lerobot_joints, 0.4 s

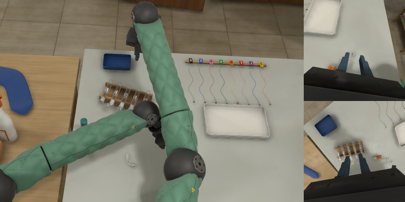R joints 78 27 -45 51 -128 108 35, 1054 -406 239, 5 -2 -100, -40 -92 0, 27. L joints 74 -16 -80 53 -86 59 -45, 775 -524 83, -13 -64 -76, -97 24 -3, 31. Torso joints 678. Camera 85 -249 1254, 60 -13 -79, -12 -99 7
{"right_j1.pos": 77.9, "right_j2.pos": 27.1, "right_j3.pos": -44.9, "right_j4.pos": 50.5, "right_j5.pos": -127.9, "right_j6.pos": 107.9, "right_j7.pos": 35.0, "right_grip.pos": 24, "left_j1.pos": 74.3, "left_j2.pos": -15.8, "left_j3.pos": -79.5, "left_j4.pos": 53.1, "left_j5.pos": -85.9, "left_j6.pos": 59.5, "left_j7.pos": -44.6, "left_grip.pos": 28, "t1.pos": 678.1}

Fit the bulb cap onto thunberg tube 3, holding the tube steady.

{"right_j1.pos": 77.9, "right_j2.pos": 27.1, "right_j3.pos": -44.9, "right_j4.pos": 50.6, "right_j5.pos": -127.9, "right_j6.pos": 107.9, "right_j7.pos": 35.0, "right_grip.pos": 24, "left_j1.pos": 73.6, "left_j2.pos": -17.1, "left_j3.pos": -80.0, "left_j4.pos": 51.1, "left_j5.pos": -85.7, "left_j6.pos": 59.6, "left_j7.pos": -43.6, "left_grip.pos": 28, "t1.pos": 678.2}
